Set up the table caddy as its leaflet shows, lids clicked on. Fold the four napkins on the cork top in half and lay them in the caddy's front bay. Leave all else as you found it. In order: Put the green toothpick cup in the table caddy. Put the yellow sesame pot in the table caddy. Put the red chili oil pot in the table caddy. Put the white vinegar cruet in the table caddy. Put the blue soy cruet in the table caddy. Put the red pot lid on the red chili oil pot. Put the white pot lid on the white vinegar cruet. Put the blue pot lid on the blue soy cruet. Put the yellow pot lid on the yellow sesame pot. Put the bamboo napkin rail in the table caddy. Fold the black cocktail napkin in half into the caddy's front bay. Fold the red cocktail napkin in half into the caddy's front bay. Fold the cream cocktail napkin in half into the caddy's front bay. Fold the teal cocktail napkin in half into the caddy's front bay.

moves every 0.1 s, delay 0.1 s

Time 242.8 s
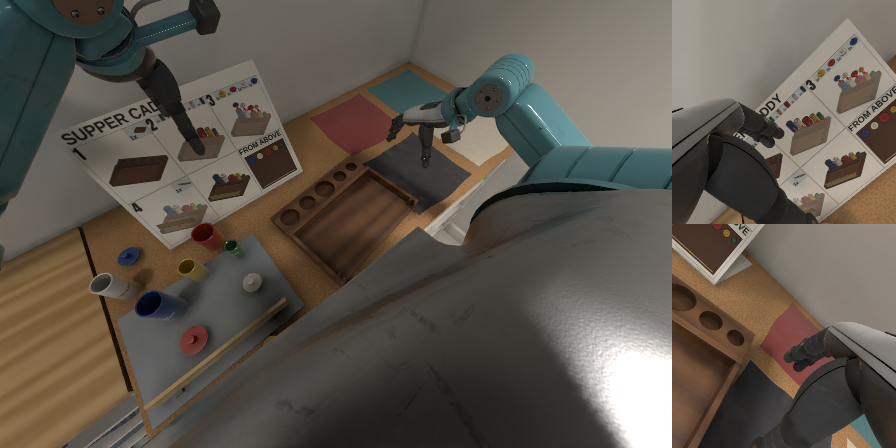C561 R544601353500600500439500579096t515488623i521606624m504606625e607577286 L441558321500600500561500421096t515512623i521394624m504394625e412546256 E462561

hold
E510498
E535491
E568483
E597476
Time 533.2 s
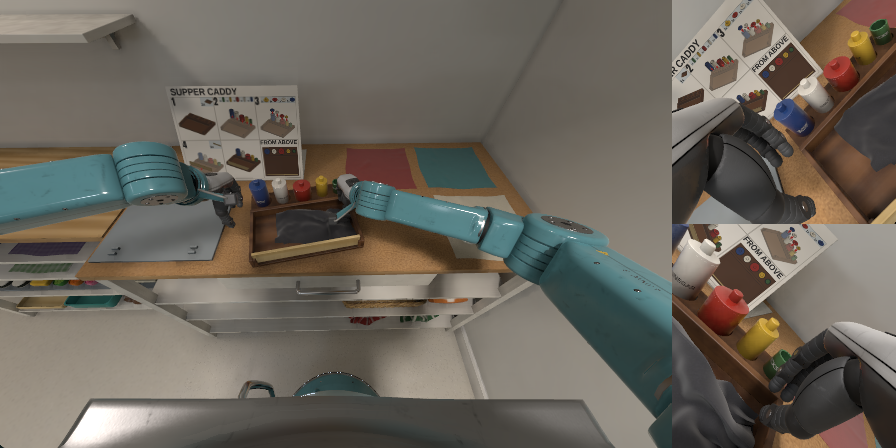C552 R506621360493595530477469592014t516532624i521560625m504562625e580574290 L441599331500600500507500400045t515483625i521423625m504424626e378545271 E500552

R495511496510503503500i500502500
R496512497i500503501
R497513498502501500500t500499500
R497513499
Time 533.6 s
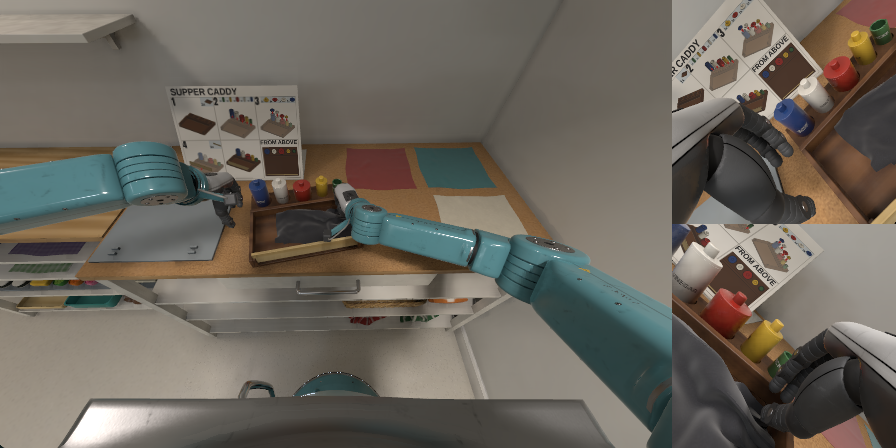C552 R503627359491591541482458589013t515533625i521561625m504560625e577583285 L441599331500600500507500400045t515483625i521423625m504424626e378545271 E500552

R498512500
R500510500
R500507500e499500500
R499505500
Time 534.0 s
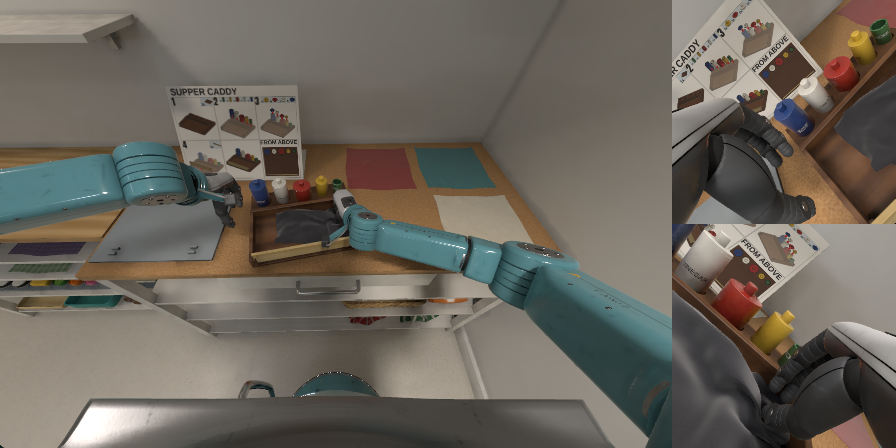C552 R503631359492591541482458589013t515533624i521561625m504560625e576584285 L441599331500600500507500400045t515483625i521423625m504424626e378545271 E500552

R499503500
hold
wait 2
R500500501
R500500502
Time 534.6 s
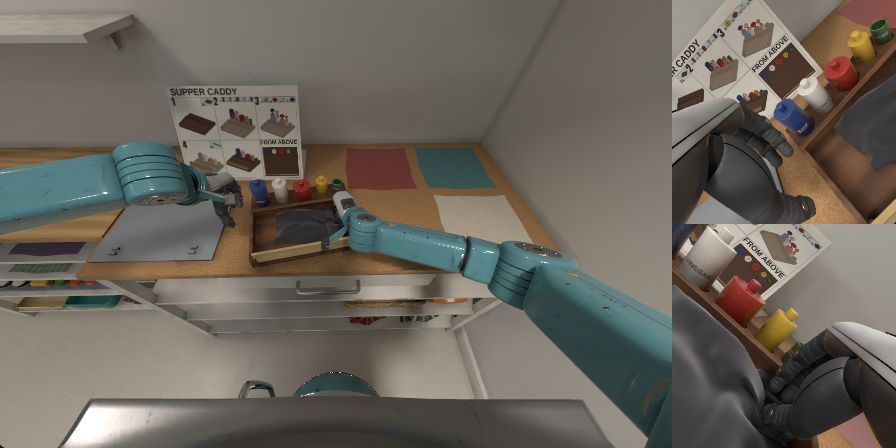C552 R503632359492591541482458589013t515533624i521561625m504560625e575584285 L441599331500600500507500400045t515483625i521423625m504424626e378545271 E500552

R500500503
R500500503
R499500504
R499500505
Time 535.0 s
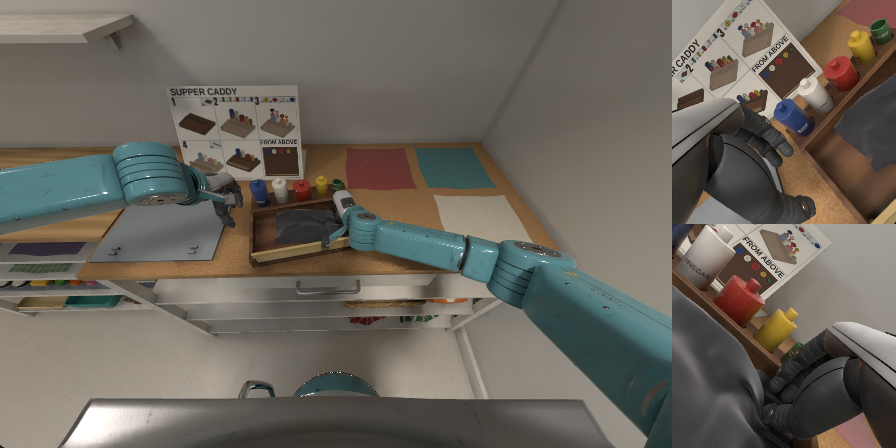C552 R502632360492591541482458589013t515533624i521561625m504560625e575584285 L441599331500600500507500400045t515483625i521423625m504424626e378545271 E500552

R499500505
R499500506
R498501506
R498501506
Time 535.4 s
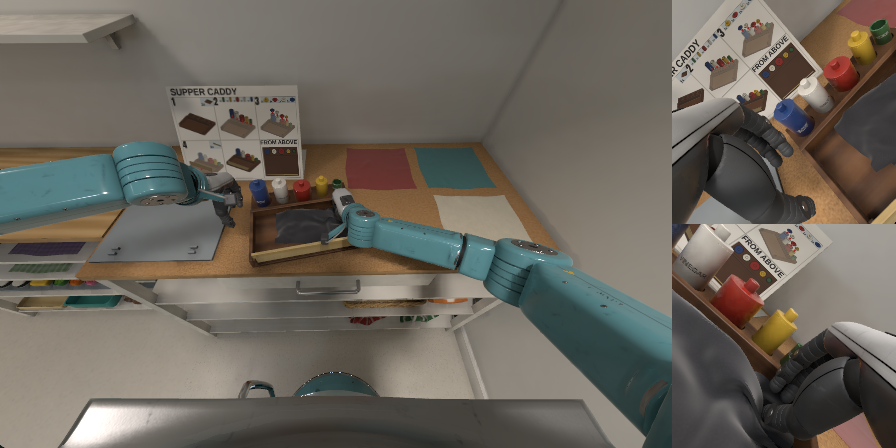C552 R502632363492591541482458589013t515533624i521561625m504560625e574584286 L441599331500600500507500400045t515483625i521423625m504424626e378545271 E500552

R499500506
R499500506
R499500506
R499500505
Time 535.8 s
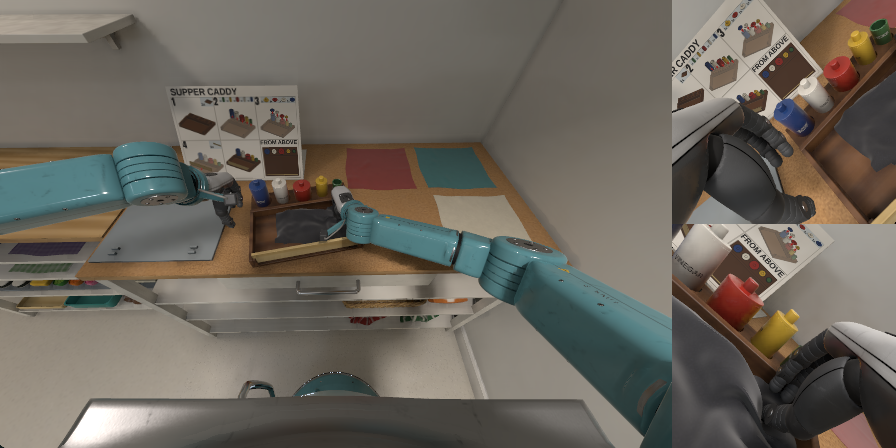C552 R502632365492591541482458589013t515533624i521561625m504560625e572583286 L441599331500600500507500400045t515483625i521423625m504424626e378545271 E500552

R499500504
R499500503
R499500503
Rm500503501
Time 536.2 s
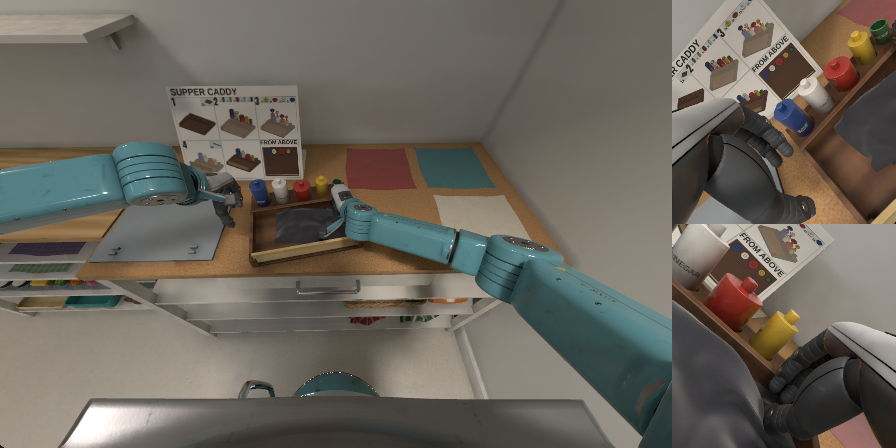C552 R501632367492591541482458589012t515533624i521561625m504558624e570583287 L441599331500600500507500400045t515483625i521423625m504424626e378545271 E500552

hold
Rm500505502
Rm500506502
hold
Rm500507502
R500499502m499507503
R500497502499500500500m499508503
R500493502497500500500
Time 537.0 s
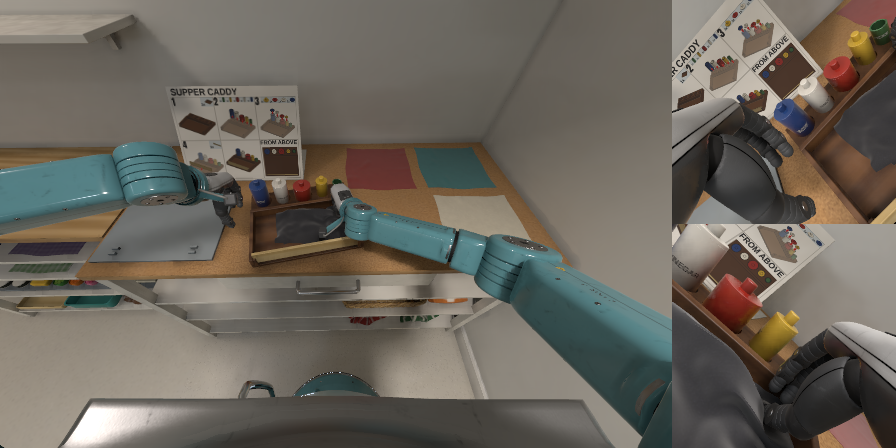C552 R501632367492591542482458589012t515533624i521561625m504558624e570583287 L441599331500600500507500400045t515483625i521423625m504424626e378545271 E500552

R501489501496500499500m500508503
R501485501496500499500m500506502e504486508
R503481500495500499500m500501500
R506480498493498498500m500496498
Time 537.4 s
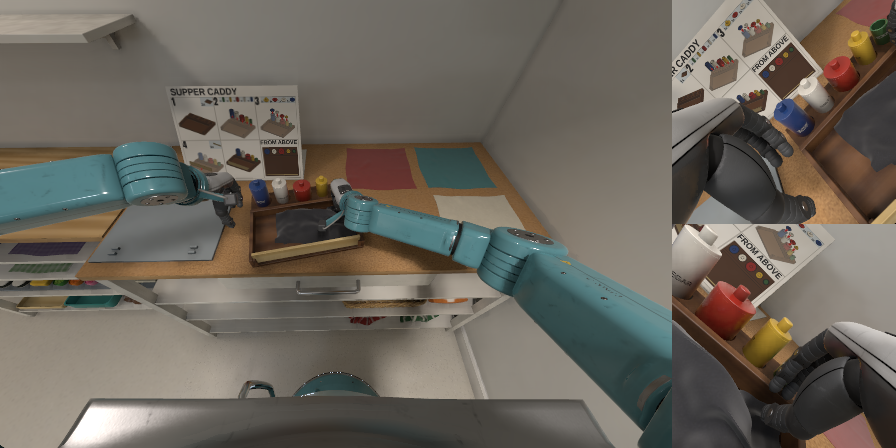C552 R501627367493593537482463591016t515533624i521561625m504567627e572578290 L441599331500600500507500400045t515483625i521423625m504424626e378545271 E500552

R511482498489496497500m500495498
R515483498487495496500
R516483497487495496500
R516484496487495497500
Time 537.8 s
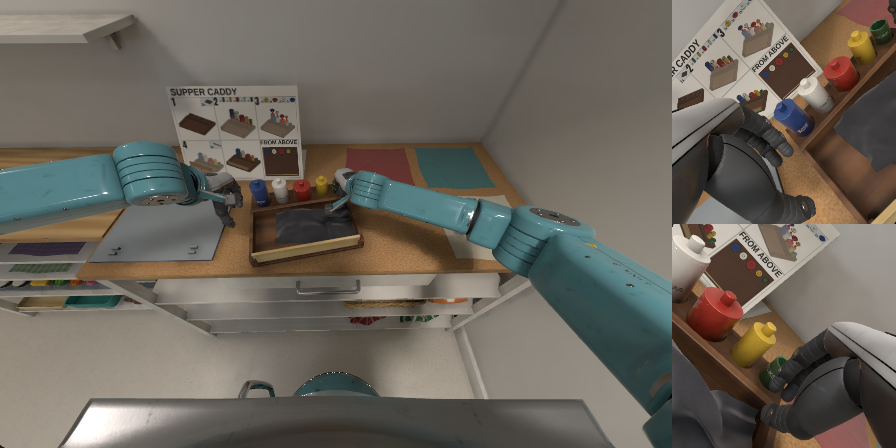C552 R506619366496598521475478594014t515533624i521561625m504562625e577569293 L441599331500600500507500400045t515483625i521423625m504424626e378545271 E500552

R516486497488495497500
R514488497490496497500
R511490498492497498500
R508493498494498498500
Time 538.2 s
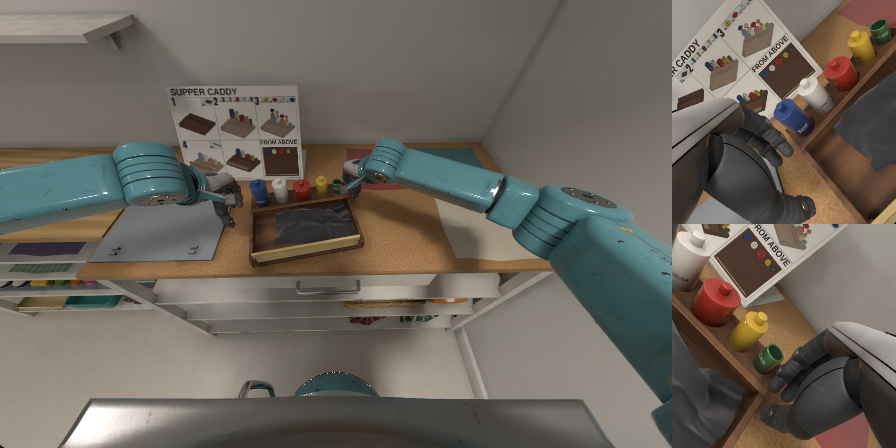C552 R512614364498600507469493595013t515533624i521561625m504562625e580563295 L441599331500600500507500400045t515483625i521423625m504424626e378545271 E500552

R505495499496498499500
R503497499497499499500
hold
hold
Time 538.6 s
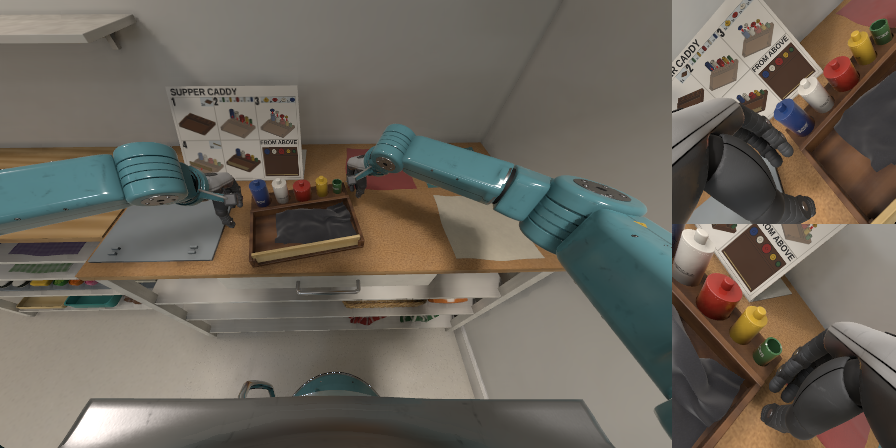C552 R515612363500600500466500594013t515533624i521561625m504562625e581561295 L441599331500600500507500400045t515483625i521423625m504424626e378545271 E500552

hold
R499501499501498501500
R498502498501497501500
R497503496501495501500
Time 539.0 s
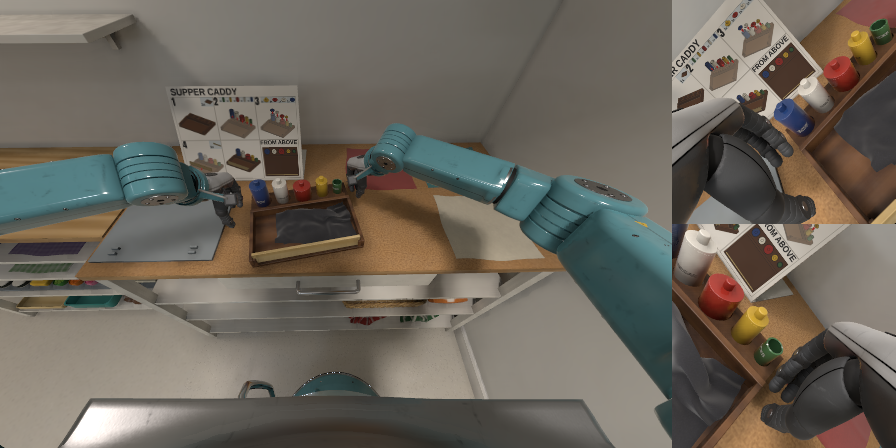C552 R514612362500600501464499593013t515533624i521561625m504562625e582561295 L441599331500600500507500400045t515483625i521423625m504424626e378545271 E500552

R495505494501492501500
R494506492501489501500
R493507490502487501500e506501497
R492508489502486502500
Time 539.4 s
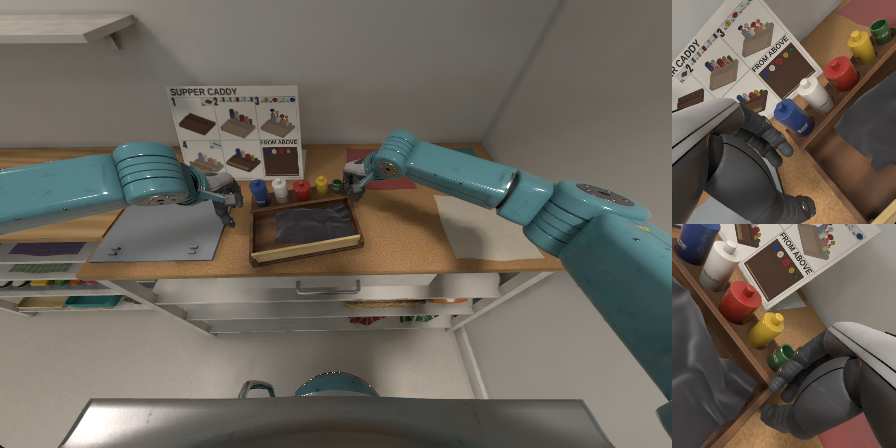C552 R512614360498600502453497588013t515533624i521561625m504562625e583562294 L441599331500600500507500400045t515483625i521423625m504424626e378545271 E500552

R492509489502485502500
R491510488502485502500
R491509488502484503500
R491509488502484503500
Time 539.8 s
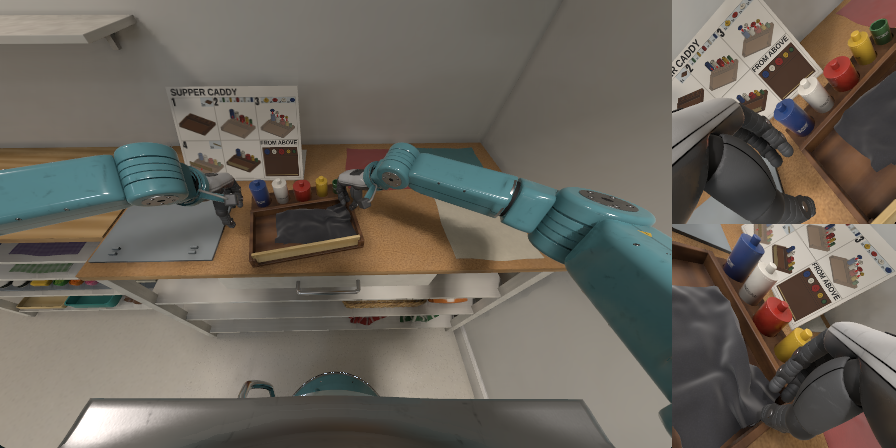C552 R508618355495600505435493576013t515533624i521561625m504562625e585564293 L441599331500600500507500400045t515483625i521423625m504424626e378545271 E500552

R492509489502485502500
R492509489503485502500
R492509490502485502500
R493510491502486502500
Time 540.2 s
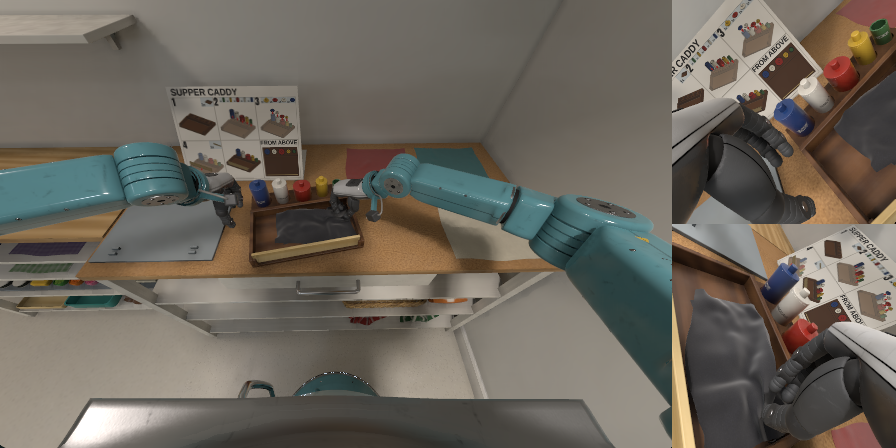C552 R504622350490599507420488558013t515533624i521561625m504562625e586566292 L441599331500600500507500400045t515483625i521423625m504424626e378545271 E500552

R494511492501489502500
R496514494501494501500
R497516496500498500500
R498516497
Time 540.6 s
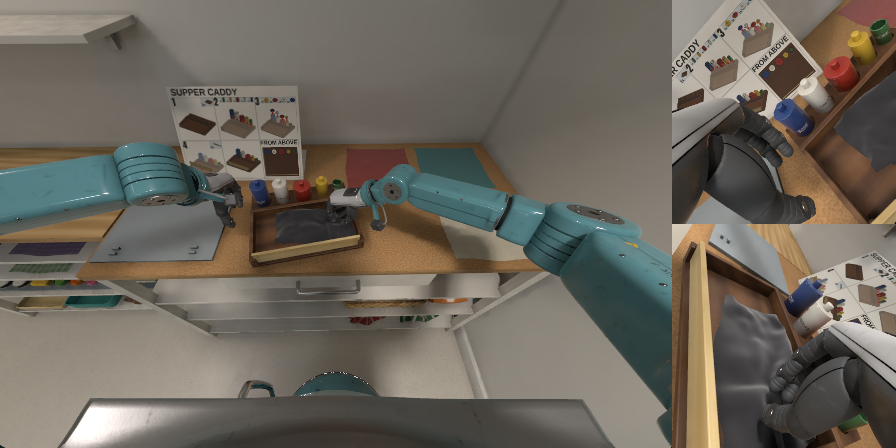C552 R502628347488599507413486547013t515533624i521561625m504562625e585570291 L441599331500600500507500400045t515483625i521423625m504424626e378545271 E500552

R498514498e497504500
R499512498
R500510499
R500507499
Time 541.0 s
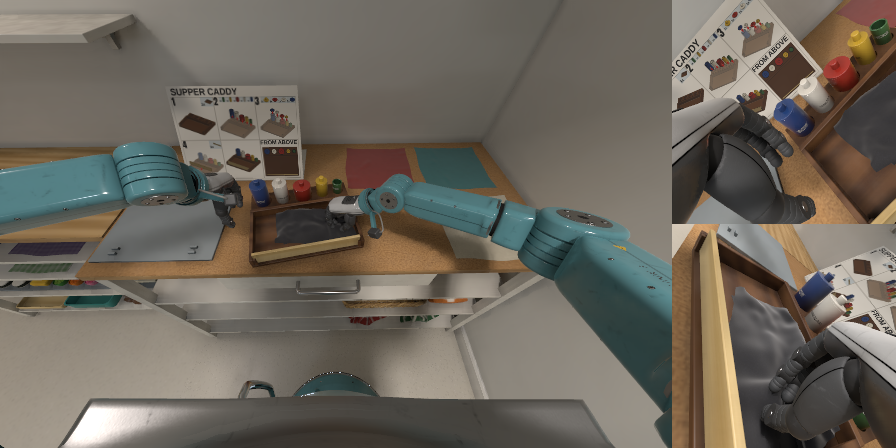C552 R501632346488599506413486547013t515533624i521561625m504562625e584571290 L441599331500600500507500400045t515483625i521423625m504424626e378545271 E500552

R499504500
R499502500
hold
hold
R500502500
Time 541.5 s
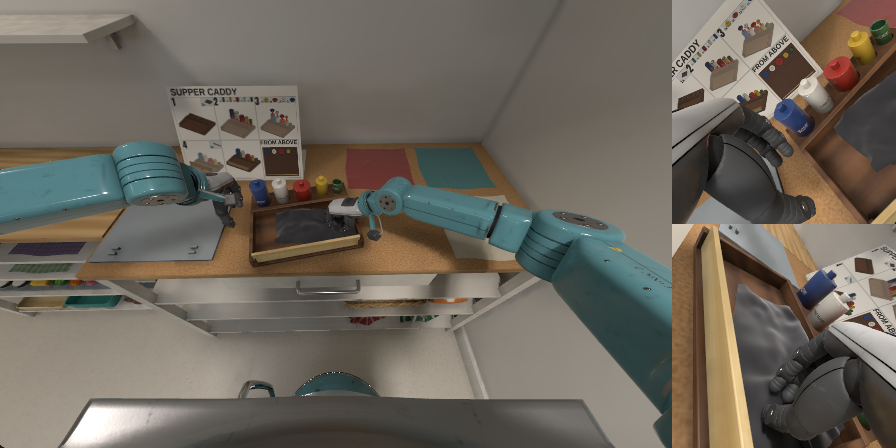C552 R501634346488599506413486547013t515533624i521561625m504562625e583572290 L441599331500600500507500400045t515483625i521423625m504424626e378545271 E500552

R500502501
R499502503t501499501
R499501504
R499501504
R499502505
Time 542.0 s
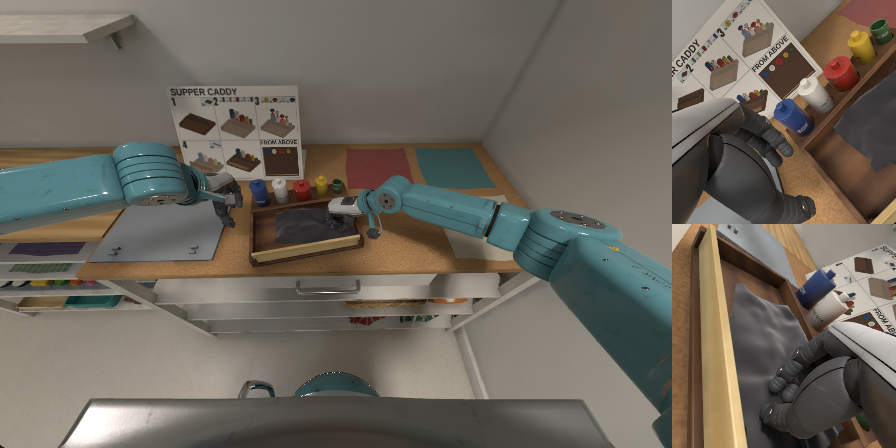C552 R501634348488599506413486547014t516533625i521561625m504562625e582572291 L441599331500600500507500400045t515483625i521423625m504424626e378545271 E500552

R499502506t499500500
R500502507
R499501507t498499500
R499501507
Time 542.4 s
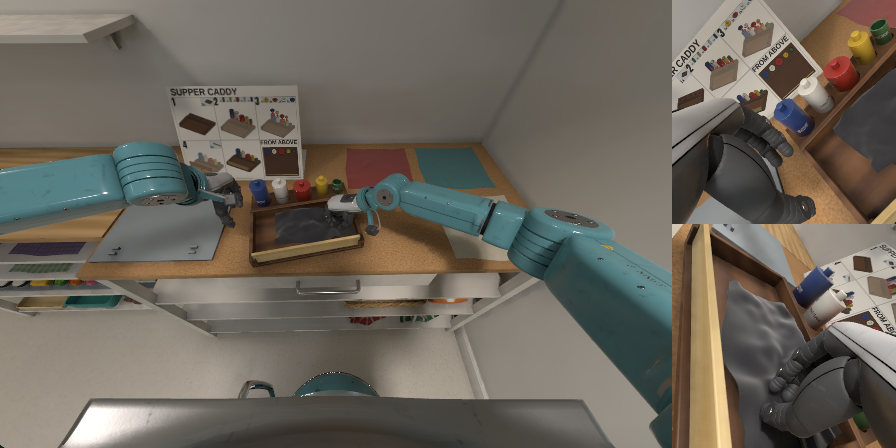C552 R501634350488599506413486547013t516533625i521561625m504562625e580572291 L441599331500600500507500400045t515483625i521423625m504424626e378545271 E500552

R499501507
R499501507
R499501506
R499501506
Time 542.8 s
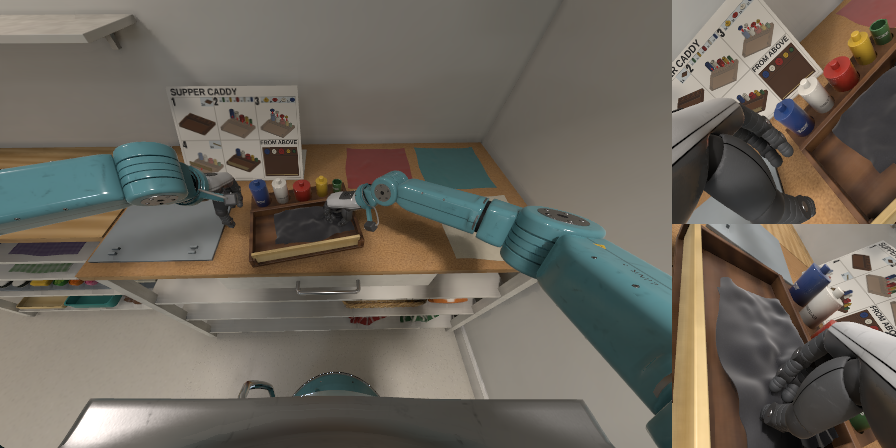C552 R500634353488599506413486547014t515533625i521561625m504562625e578572292 L441599331500600500507500400045t515483625i521423625m504424626e378545271 E500552

R499501505
R500501504t499499500
R500501502
R500501501
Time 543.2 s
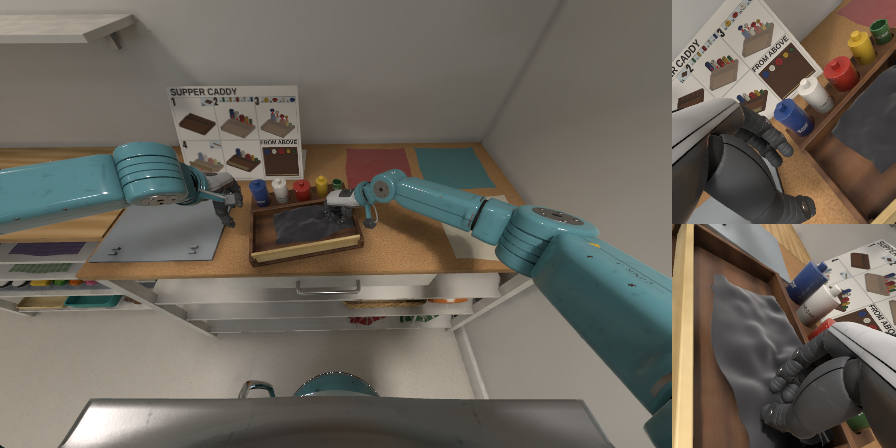C552 R500634354488599506413486547014t515533625i521561625m504562625e576572292 L441599331500600500507500400045t515483625i521423625m504424626e378545271 E500552

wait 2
R500498501500501500500
R500495501500502500500
R500490501500504499500
R501486500499506499500t500501500
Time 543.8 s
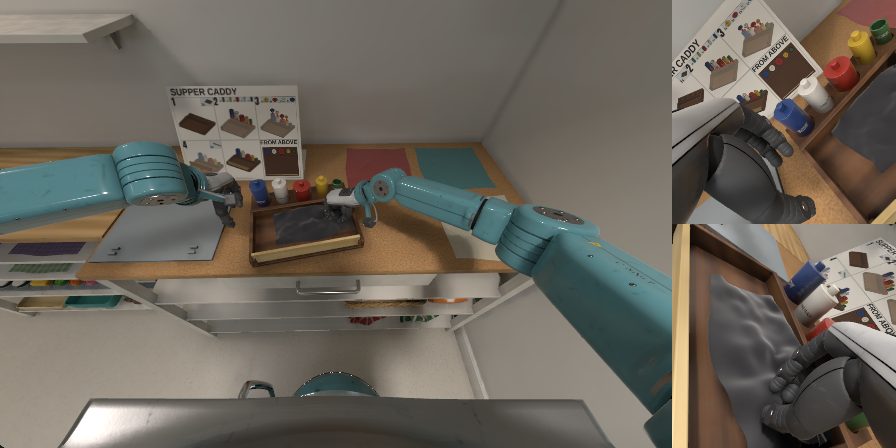C552 R500632355488599506414487549014t514532625i521561625m504562625e577571293 L441599331500600500507500400045t515483625i521423625m504424626e378545271 E500552

R502481501499508498500
R504480503499509498500t501501500e507484505
R506481504499511498500
R509484505498513498500
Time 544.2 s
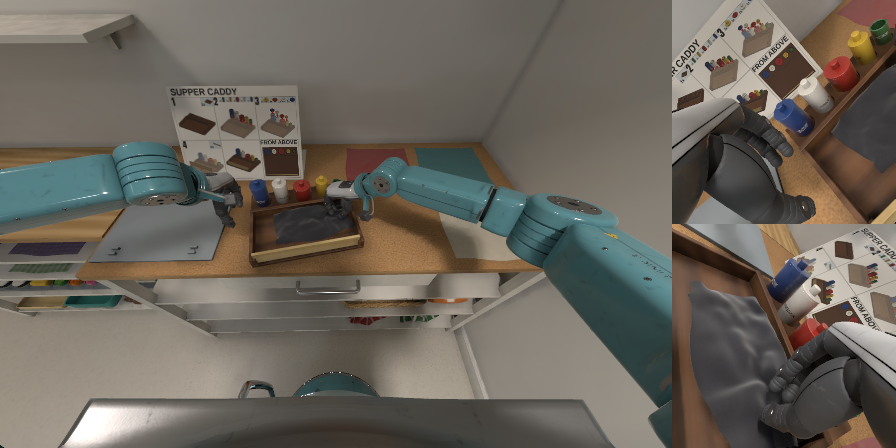C552 R501624356492599506420489559013t515533625i521561625m504562625e580565294 L441599331500600500507500400045t515483625i521423625m504424626e378545271 E500552

R512486506498514499500
R513486507498514499500
R514486507497515498500
R514485508497515498500
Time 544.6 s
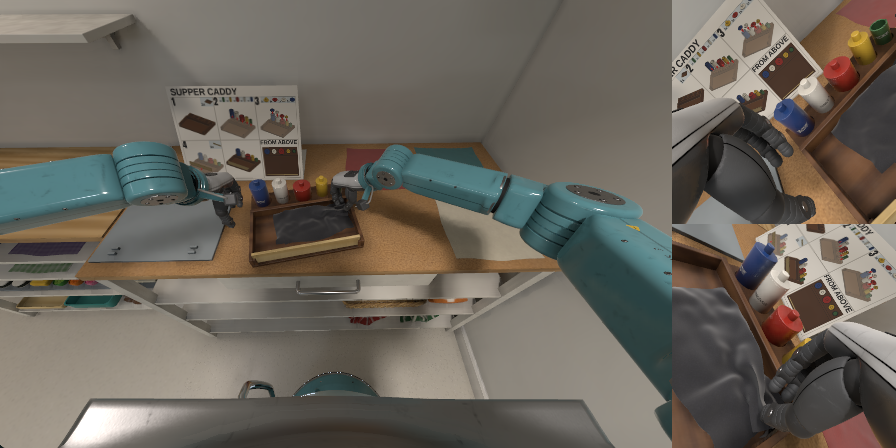C552 R506619358494600505432492573013t515533625i521561625m504562625e582562294 L441599331500600500507500400045t515483625i521423625m504424626e378545271 E500552

R514485508498515498500
R514486507498515498500
R513487507498513499500
R512488506498512499500
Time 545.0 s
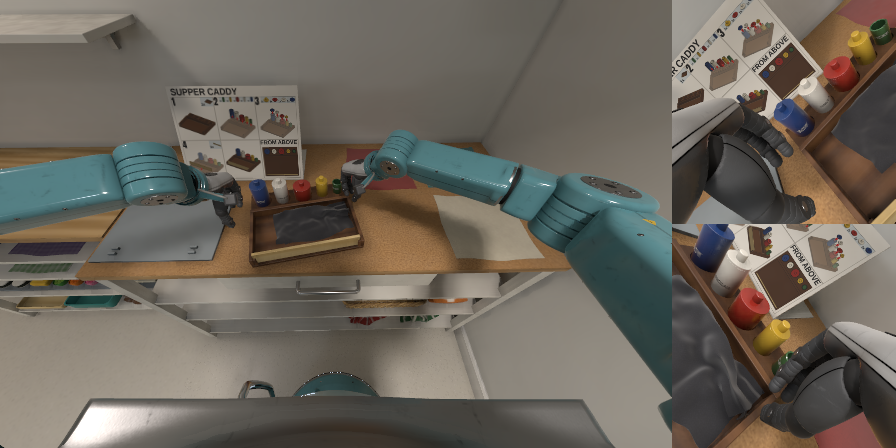C552 R513612361498600502452497588013t515533625i521561625m504562625e584559295 L441599331500600500507500400045t515483625i521423625m504424626e378545271 E500552

R510491505499510499500
R507493504499508499500
R505495503499505499500
R503497502499503499500
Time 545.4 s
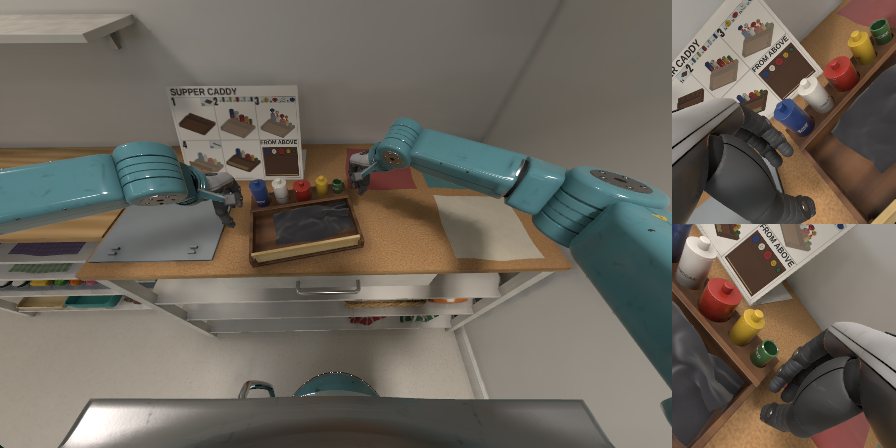C552 R516609363499600501464499593013t515533625i521561625m504562625e584557295 L441599331500600500507500400045t515483625i521423625m504424626e378545271 E500552

hold
R500499500
hold
hold
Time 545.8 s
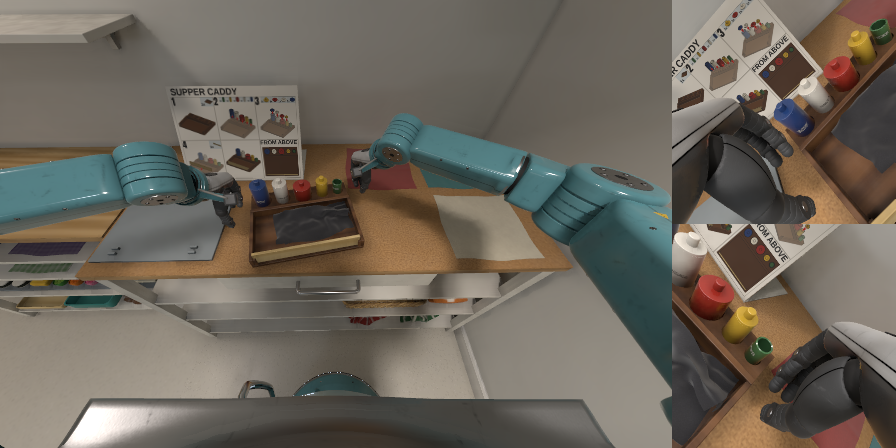C552 R517608363500600500466500594013t515533625i521561625m504562625e583556296 L441599331500600500507500400045t515483625i521423625m504424626e378545271 E500552

hold
R499502500501501500500t500494500i500506500m500505500
R497504499t500489500i500511500m500511500
R495506498501501500500t500488500i500512500m500512500
R493507497501501500500e497501500
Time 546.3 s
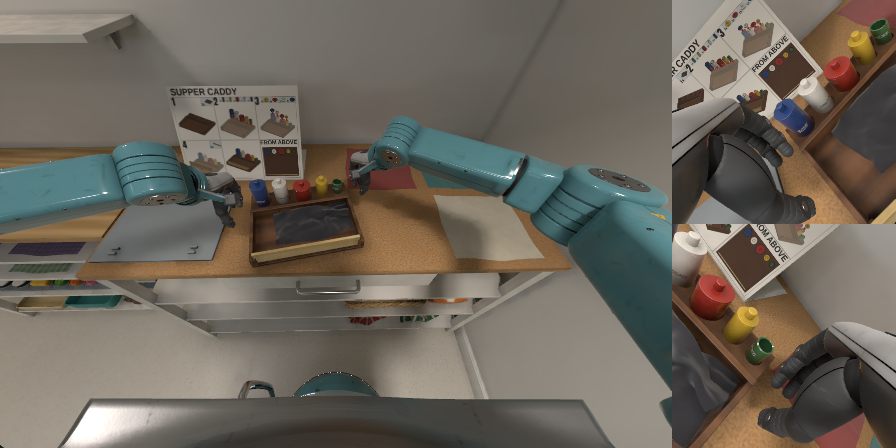C552 R516609363500600501467499595032t515524625i521570625m504571625e583557296 L441599331500600500507500400045t515483625i521423625m504424626e378545271 E500552

R491510496502502501500
R489511496502503501500
R488514496502503501500t500499500
R487515496503503501500
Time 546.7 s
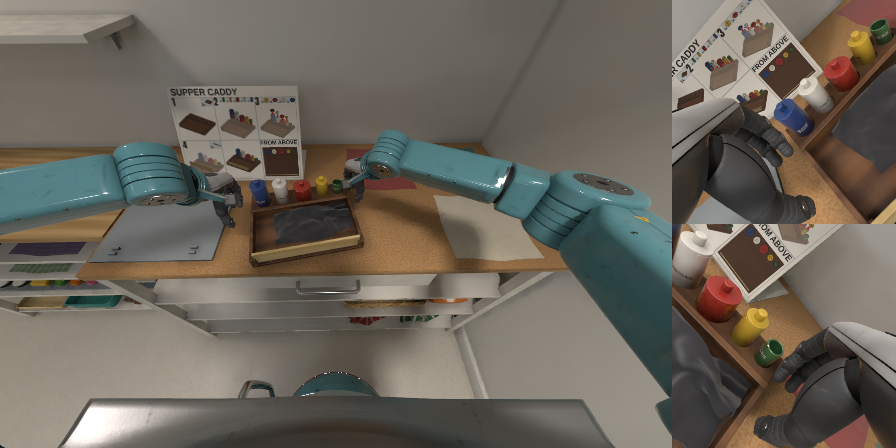C552 R512613362499600503470497595039t515520625i521574625m504574625e581559296 L441599331500600500507500400045t515483625i521423625m504424626e378545271 E500552

R486515495503503501500
R487515495503503500500
R488516495502503500500
R490517496502503501500
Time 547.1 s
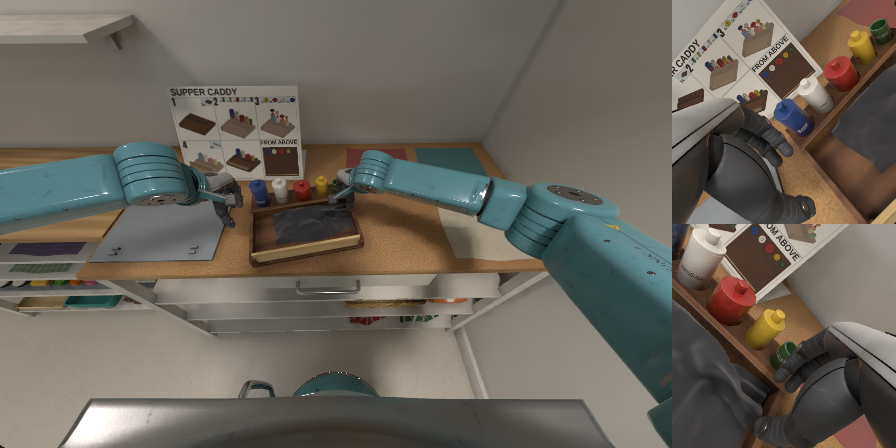C552 R507620360499600507475493596039t515520625i521574625m504574625e577564295 L441599331500600500507500400045t515483625i521423625m504424626e378545271 E500552

R493518498
R496519499
R498519499e495506498
R499517499
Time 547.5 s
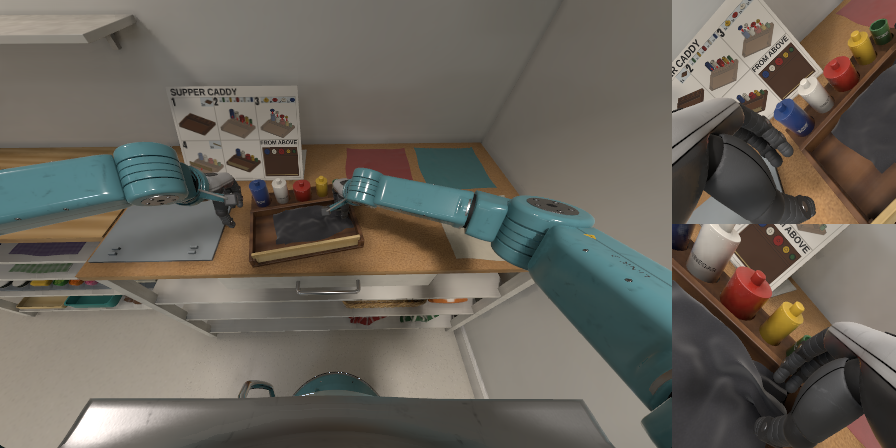C552 R504629359498600509477491597039t515520625i521574625m504574625e573569294 L441599331500600500507500400045t515483625i521423625m504424626e378545271 E500552

R500513500
R500511500
R500507500
R500505500
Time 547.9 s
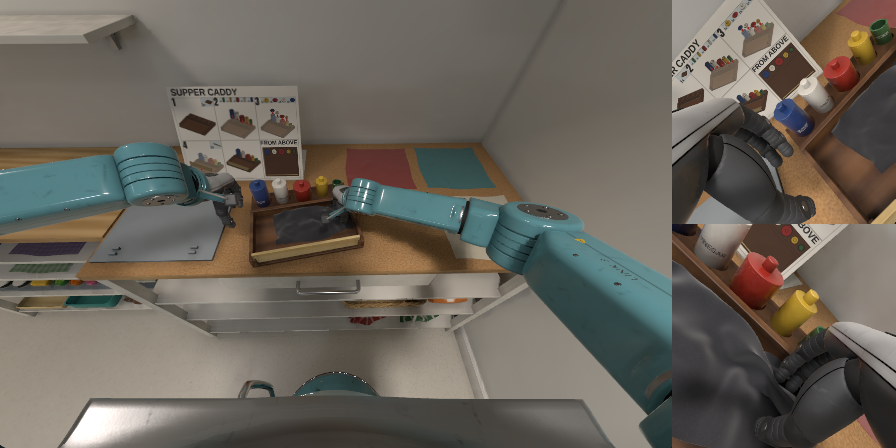C552 R504633359498600509477491597039t515520625i521574625m504574625e572571294 L441599331500600500507500400045t515483625i521423625m504424626e378545271 E500552

hold
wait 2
Rt500503500i500497500m500497500
Rt500505500i500495500m500495500
R500500501t500505500
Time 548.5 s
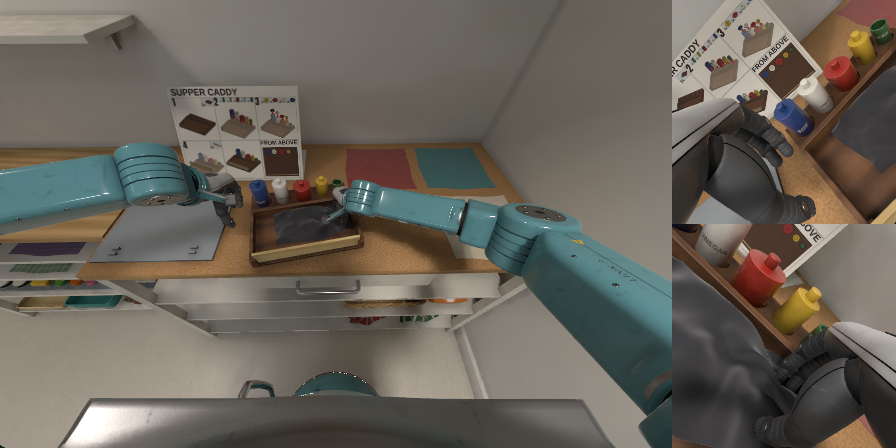C552 R504634359498600509477491597038t515520624i521573625m504574625e572572293 L441599331500600500507500400045t515483625i521423625m504424626e378545271 E500552

Rt500505500i500495500m500495500
Rt500505500i500495500m500495500
Rt500504500i500495500m500495500
Rt500505500i500495500m500495500
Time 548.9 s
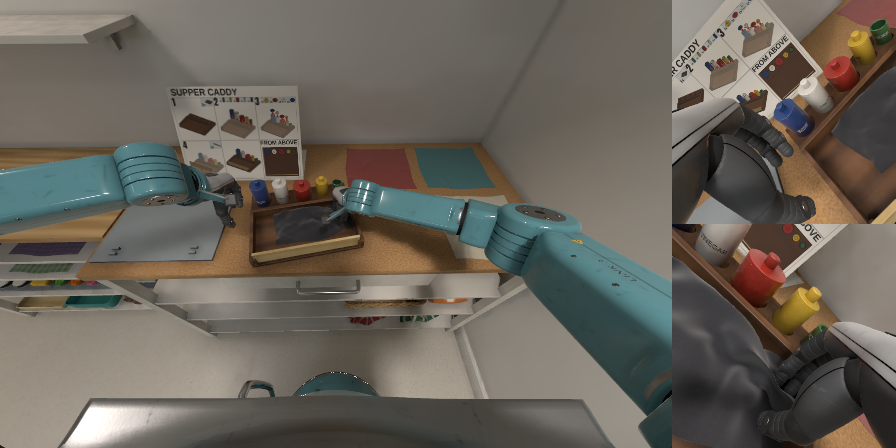C552 R504634359498600509477491597024t515527625i521566625m504567625e571572293 L441599331500600500507500400045t515483625i521423625m504424626e378546271 E500552

Rt500504500i500495500m500495500
Rt500504500i500495500m500495500
Rt500505500i500495500m500495500
Rt500505500i500495500m500495500
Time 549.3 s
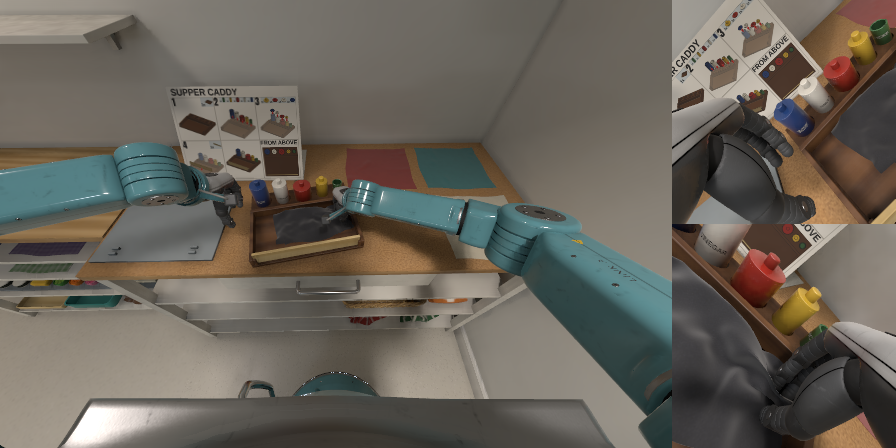C552 R504634359498600509477491597013t515532625i521560626m504561625e571572293 L441599331500600500507500400045t515483625i521423625m504424626e378545271 E500552

Rt500505500i500494500m500495500
Rt500505500i500494500m500495500
Rt500506500i500494500m500494500
Rt500506499i500493499m500494499
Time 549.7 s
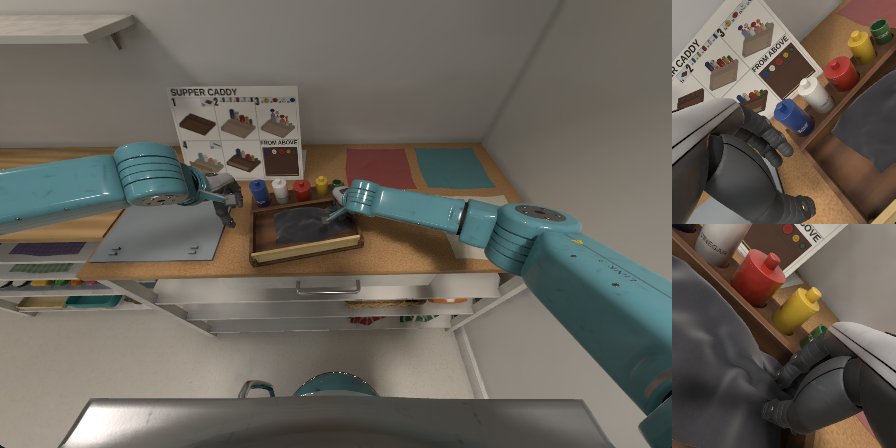C552 R504634359498600509477491597003t515537625i521554626m504555626e571572293 L441599331500600500507500400045t515483625i521423625m504424626e378545271 E500552

Rt500507499i500493498m501494499
Rt500507499i500495498
Rt501514496i499491497m501495498
Rt502524491i498485494m500492496
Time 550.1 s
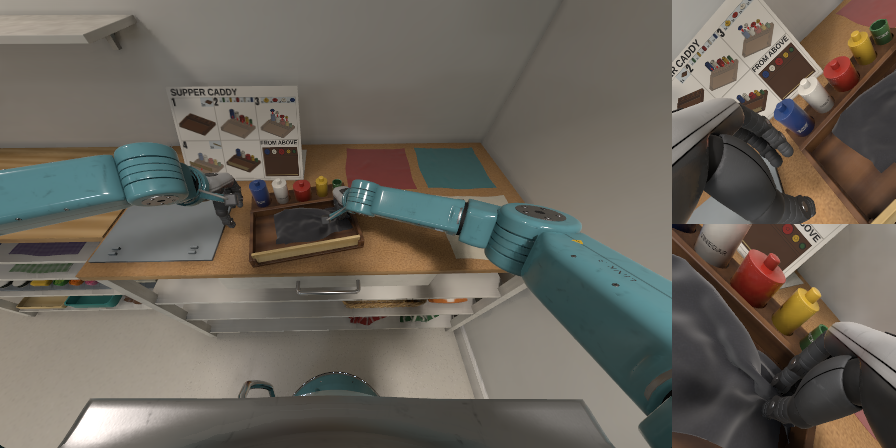C552 R504634359498600509477491597000t515537626i522552626m504552626e571572293 L441599331500600500507500400045t515483625i521423625m504424626e378545271 E500552

Rt503531486i497479491m500489494
Rm501489494
Rt502531486
Ri497480490
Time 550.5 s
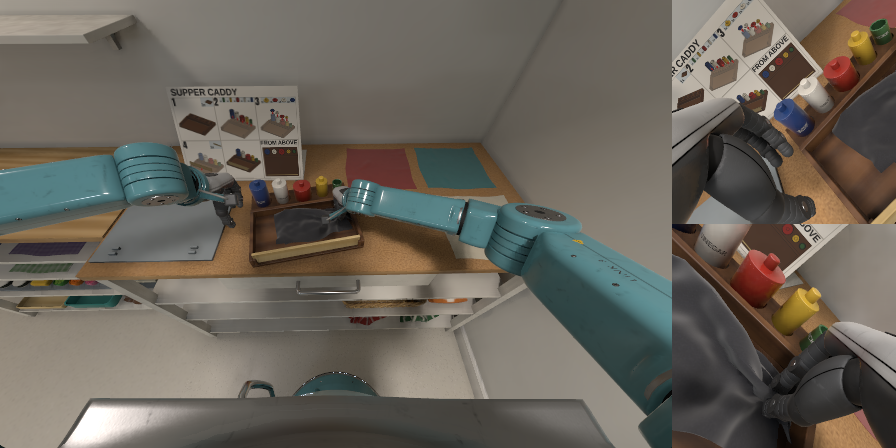C552 R504634359498600509477491597000t515538626i522550626m503551626e571572293 L441599331500600500507500400045t515483625i521423625m504424626e378545271 E500552

R500501501
hold
Ri497479490
R500500501m500489494
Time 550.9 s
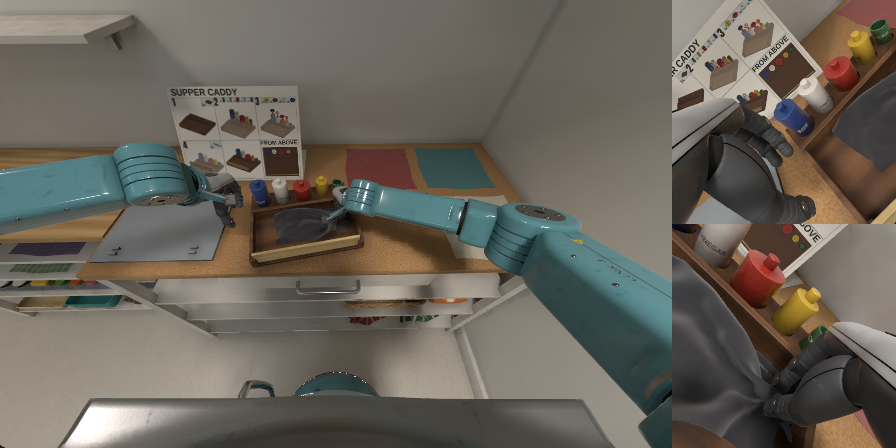C552 R504634360498600509477491597000t515539625i522551626m505551626e571572294 L441599331500600500507500400045t515483625i521423625m504424626e378545271 E500552

R500500502
hold
R499500501
R499500501
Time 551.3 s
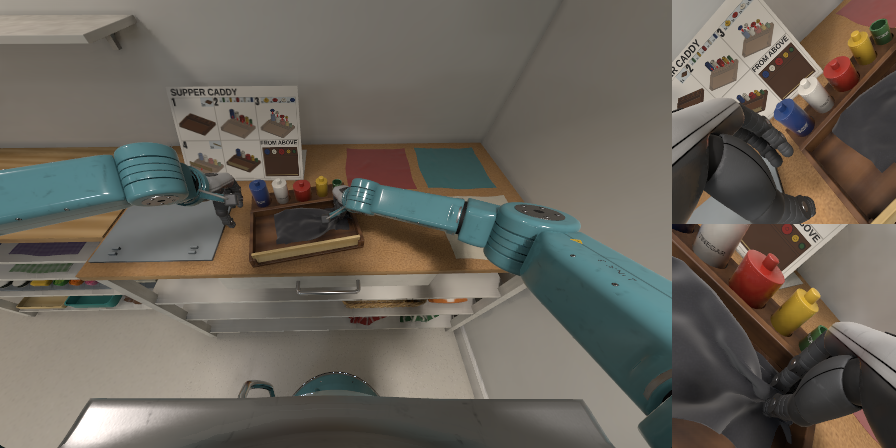C552 R503633360498600509477491597000t515539625i522551626m505551626e571572294 L441599331500600500507500400045t515483625i521423625m504424626e378545271 E500552

hold
R500500502
hold
hold
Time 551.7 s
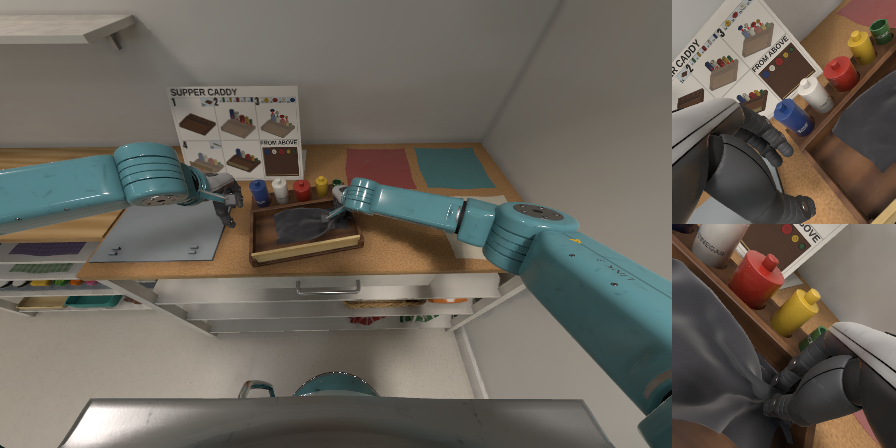C552 R503633361498600509477491597000t515539625i522551626m505551626e571571294 L441599331500600500507500400045t515483625i521423625m504424626e378545271 E500552

hold
R500498499 L502500501500501500500
R501494499499499500500 L505499502
R502489499498499499500 L510498503
R503485498497498499500 L513497505500501500500
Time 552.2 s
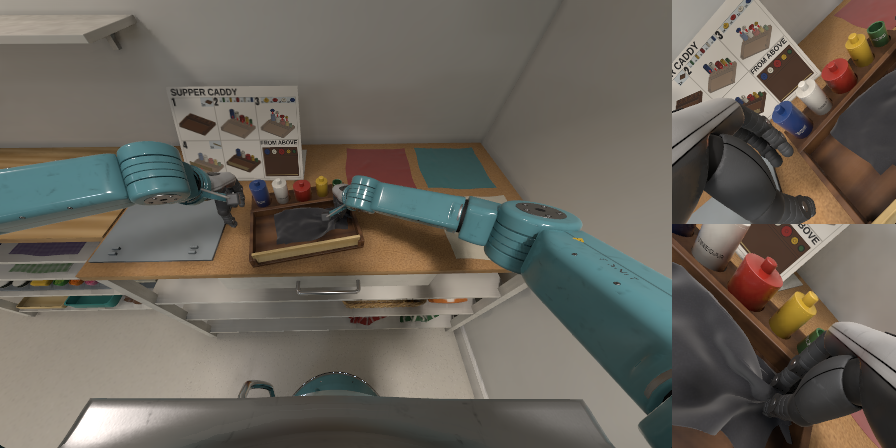C552 R504632360498600508476492597000t515539625i522551626m505551626e571571294 L442599332500600500506500400045t515483625i521423625m504424626e378546272 E500552

R503480496496498499500 L517497506
R505476497496498499500 L520496507500502500500
R510476498496498499500 L524495508e515497518
R516477500496498499500e515483503 L525495509500502500500e518496519
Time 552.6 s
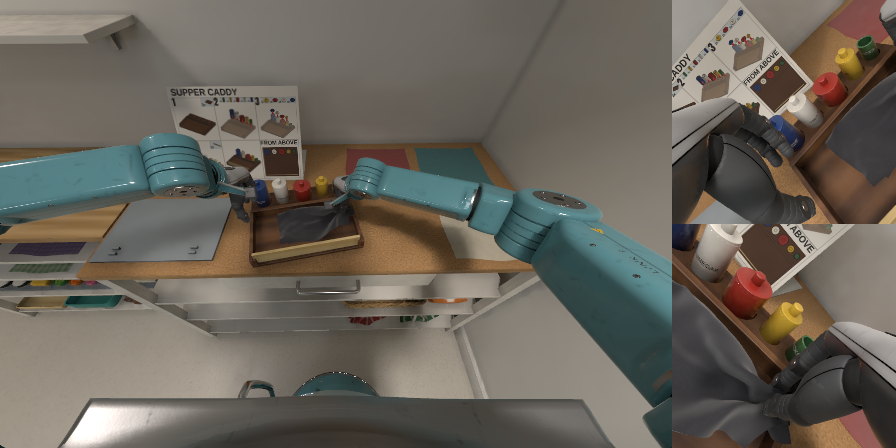C552 R506622359499600502473498596000t515539625i522551626m505551626e575565296 L451597335500600500503500400045t515483625i521423625m504424626e385545280 E500552

R522482502e519485501 L526496509500502500500
R526486503 L526496508500502500500
R528488504500501500500 L526497508500502500500
R528488505 L526497508501502500500
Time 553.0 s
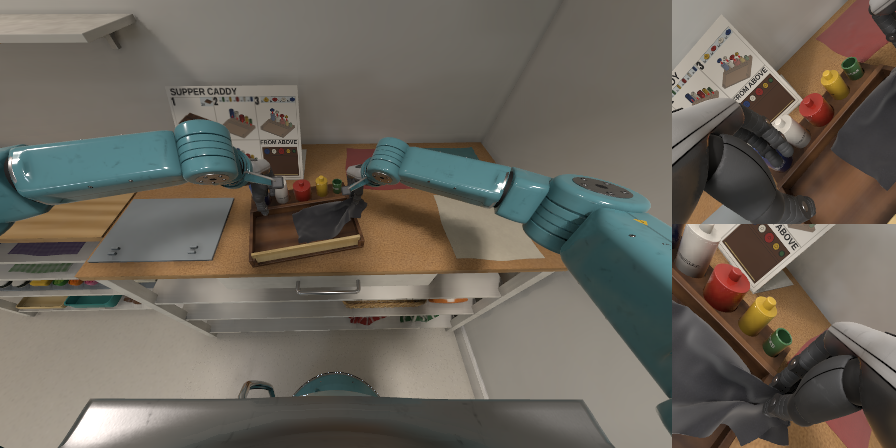C552 R517614359500600500472500596000t515539625i522551626m505551626e584560295 L462595338500600499500499400045t515483625i521423625m504424626e393545287 E500552

R527489505500501500500 L527499507501502500500
R527490505 L527500506500502500500
R528490504500501500500 L527501506500503500500e520499512
R529491503 L527501505501503500500e521498511
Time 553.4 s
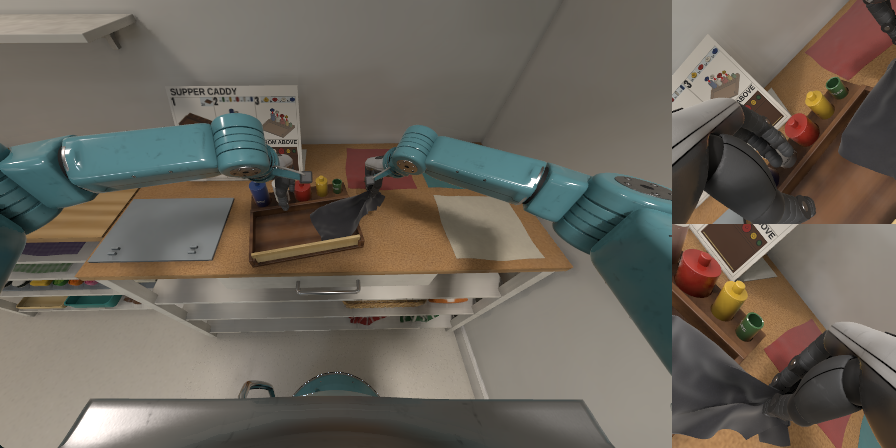C552 R529610361500600500473500596000t515539625i522551626m505551626e592557292 L474595341500600500497500400045t515483625i521423625m504424626e403545293 E500552

R529492502499501500500 L527502505501503499500
R529494500499502500500 L527503504500503499500
R530495499500503500500 L526504504501503500500
R530496498500503500500 L527503504501503500500
